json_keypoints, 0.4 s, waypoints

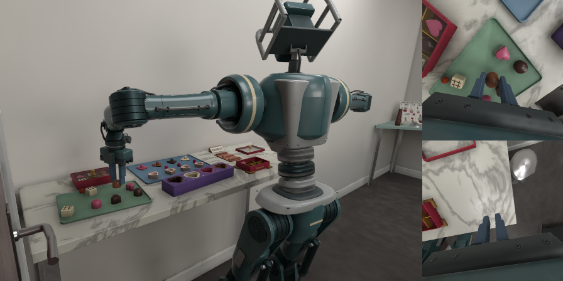R 365 -396 1000, 0 1 -100, 14 -99 -1, 13. L 322 525 940, 0 0 -100, -82 -58 0, 29. Base. Camera -606 690 1331, 83 -50 -25, -51 -86 3
{"right": {"points": [365.5, -396.8, 1120.1, 363.1, -379.5, 1000.3, 367.7, -412.0, 1000.0]}, "left": {"points": [322.3, 525.2, 1059.7, 302.4, 511.2, 939.6, 342.6, 539.6, 939.7]}, "base": [0.0, 0.0, 0.000]}

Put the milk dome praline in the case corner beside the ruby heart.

{"right": {"points": [366.0, -396.9, 1119.9, 363.3, -379.6, 1000.1, 367.9, -412.2, 999.8]}, "left": {"points": [343.3, 433.5, 1080.8, 326.0, 419.5, 960.7, 361.9, 447.6, 960.9]}, "base": [0.0, 0.1, 0.000]}
